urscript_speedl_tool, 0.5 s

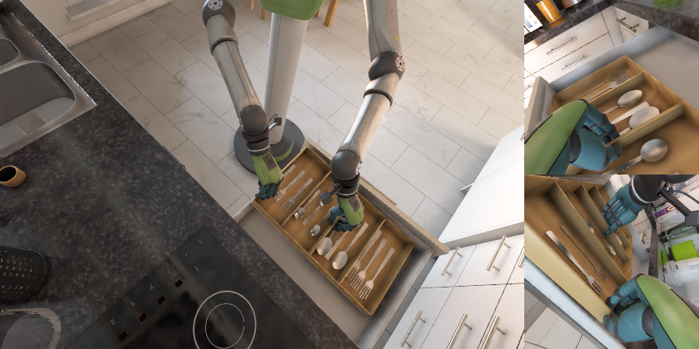R 45 701 298, -25 94 -24, 72 1 -70, 0, tips 15 43 123, 23 56 125, 4 58 125, -13 60 121, -28 55 109. L 266 736 199, -22 97 -9, -72 -10 69, 3, tips 15 -37 124, 20 -55 126, 3 -55 125, -13 -54 121, -28 -54 110. Camera 801, 5 90 44, 100 -6 0

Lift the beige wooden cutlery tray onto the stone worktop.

speedl(in_tool([0.000, 0.000, 0.000, 0.00, 0.00, 0.00]), a=5) # right
rq_move(255) # right
set_thumb([0.000, 0.000, 0.000]) # right
set_index([-0.001, -0.002, -0.002]) # right
set_middle([0.000, 0.000, 0.000]) # right
set_ring([0.001, -0.001, 0.001]) # right
set_little([0.000, -0.002, 0.000]) # right
speedl(in_tool([-0.001, 0.000, 0.000, 0.00, 0.00, 0.01]), a=5) # left
rq_move(168) # left
set_thumb([0.000, 0.039, -0.001]) # left
set_index([0.000, -0.036, 0.000]) # left
set_middle([0.000, -0.032, 0.000]) # left
set_ring([0.000, -0.031, 0.000]) # left
set_little([-0.001, -0.038, 0.000]) # left
